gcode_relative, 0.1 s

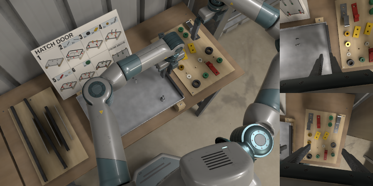R 572 -482 193, 0 0 -100, -1 -100 0, 128. L 518 -230 106, 1 0 -100, 0 -100 0, 26. Base. Camera 138 155 1169, 31 -20 -93, -53 -85 0

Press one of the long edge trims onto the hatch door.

T1 G91 G1 X0.2 Y0.3 Z0.1
T2 G91 G1 X0.0 Y28.0 Z5.0
